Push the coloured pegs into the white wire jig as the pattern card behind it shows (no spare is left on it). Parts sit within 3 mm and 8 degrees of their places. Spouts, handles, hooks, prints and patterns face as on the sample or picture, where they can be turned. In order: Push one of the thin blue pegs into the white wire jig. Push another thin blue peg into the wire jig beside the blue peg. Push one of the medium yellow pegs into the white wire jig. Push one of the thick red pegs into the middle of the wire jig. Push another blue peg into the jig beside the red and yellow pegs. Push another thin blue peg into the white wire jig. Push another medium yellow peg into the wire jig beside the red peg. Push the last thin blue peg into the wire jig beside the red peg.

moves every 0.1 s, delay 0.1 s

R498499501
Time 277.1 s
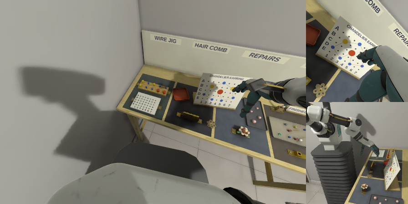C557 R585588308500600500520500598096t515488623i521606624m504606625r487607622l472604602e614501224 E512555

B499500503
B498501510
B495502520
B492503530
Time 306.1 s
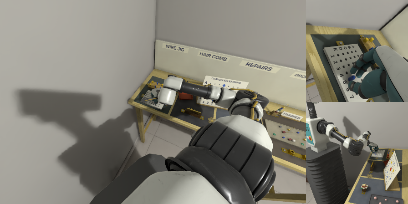C551 R507635364496599513476486596013t515533625i524561625m506561625r490540566l478539559e592578312 E460549

R508486525500502500500t500496500i500503500m500504500
R512490536500503500500
R514494542500503500500i500503500
R515498545500503500500
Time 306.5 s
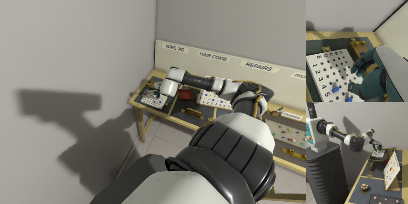C551 R511630375497599513479486597019t515530625i524563625m507564625r490540566l479539559e592571316 E460549

R514498545501503500500
R514499544501503500500
R514499543501503500500
R515500543500503499500
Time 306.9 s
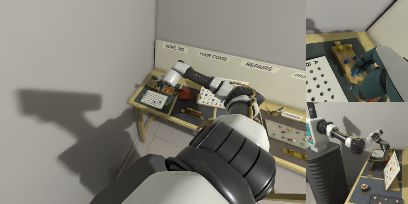C551 R517630393497599513482486598020t515529625i524564625m507564625r490540566l479539559e589576316 E460549

R513502539500503500500
R509506528
R505509516501501500500
R502511506
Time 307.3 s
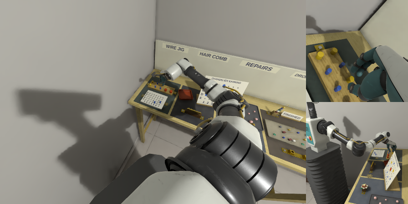C551 R522632407498599513485487598020t515529625i524564625m507564625r490540566l479539559e582585318 E460549

R500510500
R500508498
R500505499
R500502499
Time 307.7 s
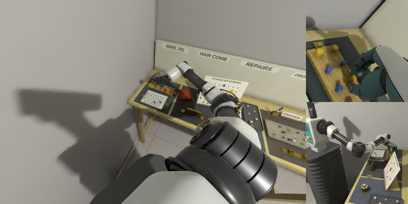C551 R522636408498599513486486598020t515529625i524564625m507564625r490540566l479539559e580588317 E460549

hold
hold
Rt500507500i500496500m500495500
hold
Rt500507500i500495500m500495500
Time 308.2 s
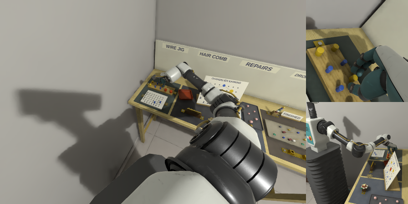C551 R523637408498599514486486598018t515530625i524564625m507563625r490540566l479539559e580589317 E460549

Rt500506500i500495500m500495500
Rt500502500i500495500m500497500
Rt500502499i500499500m500499500
Rt500508497i499498499m499497498r500500499
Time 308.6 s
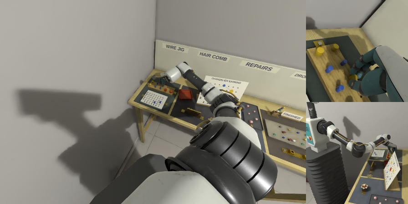C551 R523637408498599514486486598008t515536625i524558626m507559626r490540566l479539559e580588317 E460549

Rt501514495i499496498m499494497r500500497l500500498
Rt501517494i498494497m499492496
R499495499t501515495r500500497l501500497
R499491499i499494498r500500497
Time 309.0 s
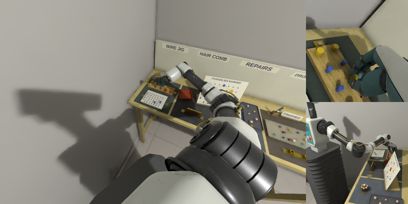C551 R523637408498599513486486598005t515538624i524558625m506558625r490540564l479539558e580589317 E460549

R499485498r500500497l501501498
R499482495r500500497l500500498
R497481486500501500500
R495484474500502500500r500501497l500500498
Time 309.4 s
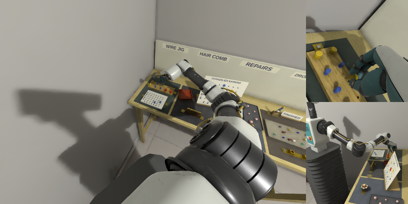C551 R522633407498599514486486598005t515538624i524558625m506558625r490540561l479540555e581586318 E460549

R493488464500502500500
R492494458500502500500
R491497455500502500500r500501498l500501498
R491498455500503499500
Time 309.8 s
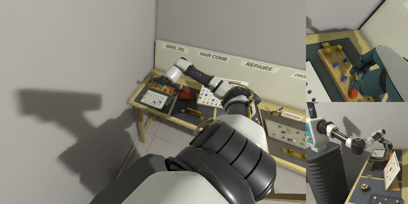C551 R520628395498599514488486598005t515538624i524558625m506558625r490541558l479540553e588576317 E460549

R491500457
R492502460499503500500r499501499l500501499
R494505471
R496507483
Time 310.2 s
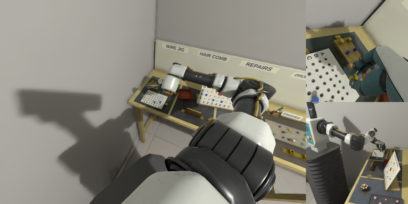C551 R517629379499599514492486599005t515538624i524558625m506558625r490541556l478541551e592568316 E460549

R498509493
R499509497
R499507499
R499505499
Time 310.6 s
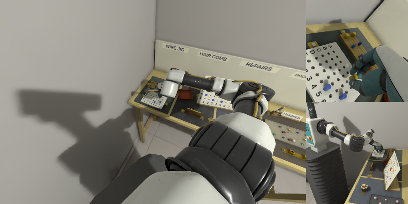C551 R516633374499599514493486599005t515538624i524558625m506558625r490542556l478541551e592571315 E460549

hold
R499500500
hold
hold
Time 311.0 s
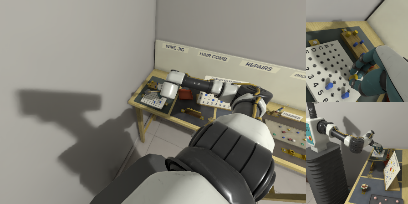C551 R516634374499599514493486599005t515538624i524558625m506558625r490542556l478541551e592573314 E460549

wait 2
R499499499
R500500498
R500502498
R499502499
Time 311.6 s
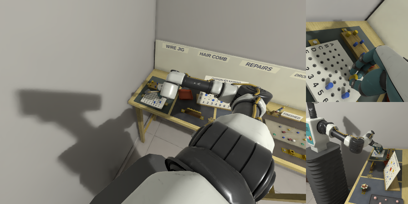C551 R516635374499599514493486599005t515538624i524558625m506558625r490542556l478541551e592573314 E460549

R499503499
R499503499
hold
hold
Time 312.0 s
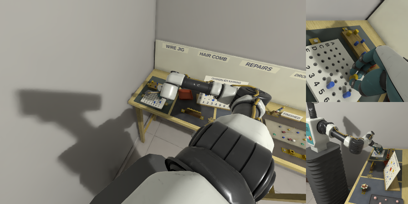C551 R516636374499599514493486599005t515538624i524558625m506558625r490542556l478541551e592574314 E460549

Rt500513495i498493497r500501500
hold
hold
R499502500t501518493i498492497m500491496
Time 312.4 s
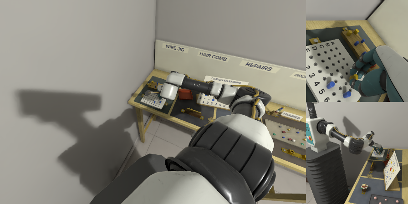C551 R516636374499599514493486599005t515538624i523557625m506558625r490543556l478541551e592575314 E460549

R499504499t501519493
R499505499i499491497
R499506499
R499506500
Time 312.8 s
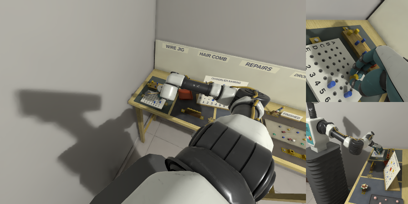C551 R516637374499599514493486599004t515538624i524557625m506558625r490543556l478541551e592576314 E460549

R499506499
R499505499
hold
Rm500489495
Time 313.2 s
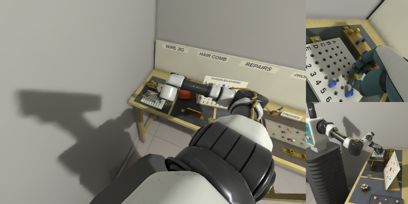C551 R516638374499599514493486599003t514539624i524556624m506559625r490543556l478541551e591577313 E460549

R500505500
hold
hold
R499501499
R499498499t501513496i498494498m500492497
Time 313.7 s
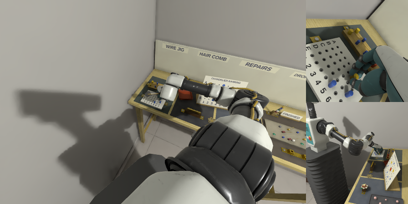C551 R516638375499599514493486599003t515539624i524556624m506559625r490543556l478541551e591577314 E460549

R499498499t500504499i499498499m500497499
Rt500499500i500501500m500501500
Rt500497500i500503500m500503500
Rt500497500i500503500m500504500
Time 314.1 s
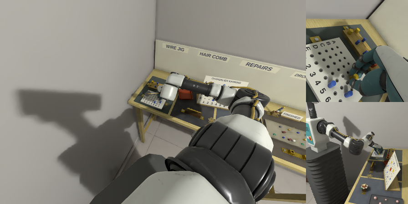C551 R516637374499599514493486599006t515538624i525558625m506560625r490543556l478541551e592576313 E460549

hold
Ri500501500
Rm500499500
Rm500498500
R499496499t500497500r500500503l500499504
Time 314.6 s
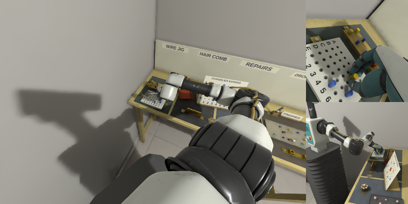C551 R516637374499599514493486599012t515535624i525561625m506563625r490543556l478541551e592576313 E460549

R499492499r500499504l500499503
R499487500r500500503
R501485503r500500502l500500502
R505484511i499501500r500500502
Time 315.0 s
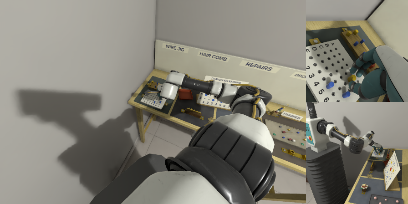C551 R516634374499599514493486599014t514532624i525561625m506562625r490542559l478540554e592574314 E460549

R511486520t500495500i499506500m500505500
R516490528r500500502l501500502
R518495533r500500502
R519499534
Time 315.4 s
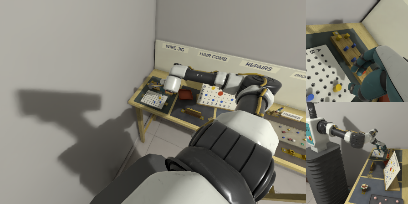C551 R521630382499599514493486599023t514528624i524566625m506566625r490542562l478540556e592563317 E460549

R517502532t501499500r500500502l500500502
R512506523501500500500
R507509513
R502510505r500499501l500499501
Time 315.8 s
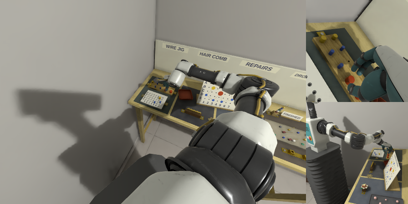C551 R527632394499599514493486599024t515527624i524567625m506567625r490542564l478540558e592565317 E460549

R500510500
R499508499r500499501
R500506499r500499501l501499501
hold
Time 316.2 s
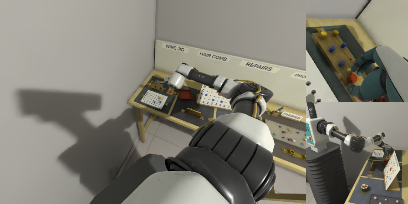C551 R528636395499599514493486599025t515527624i524567625m506567625r490541565l478539559e591571316 E460549

hold
R499498499
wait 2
Rt500505500i500497500m500495500
hold
Ri500497500m500495500
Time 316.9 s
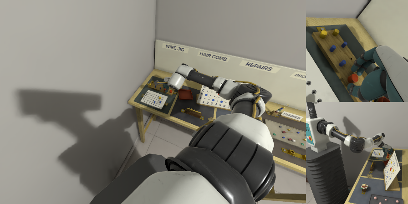C551 R528637395499599514493486599023t515528624i524566625m506566625r490540566l479539560e591572315 E460549

Rt500504500i500496500m500495500
Rt500504500m500495500
Rt500499500i500496501m500499500
Ri500496500
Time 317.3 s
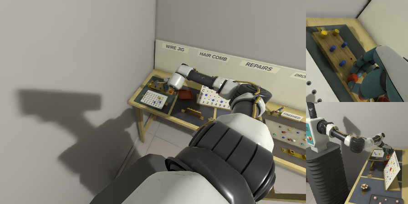C551 R528637395499599514493486599014t515532625i524562625m507561626r490540566l479539560e591572315 E460549

Ri500495500
Rt500505499i500498499m500497499
Rt501512497i499496499m500494498r500500498l500501498
Rt501512497r500500497l501500497
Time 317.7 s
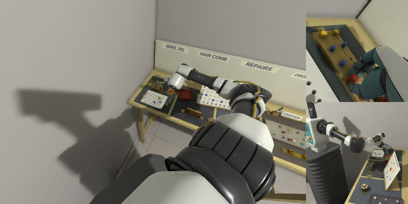C551 R528637395499599514493486599014t515531625i524559626m507560626r490540566l479539560e591572315 E460549

Rt501512496i499495498m499494497
R499497499t501512496r500500497l501501497
R499493499r500500497l501500497
R499488499i499494498
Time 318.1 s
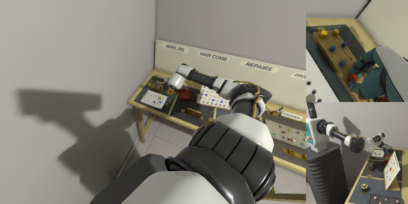C551 R528637395499599514493486599011t515533624i524559625m506559625r490540563l479539557e591572315 E460549

R499484498r500500497l500500498
R493482492500498500500
R484482483500495500500r500501497l500501498
R474486474500491500500
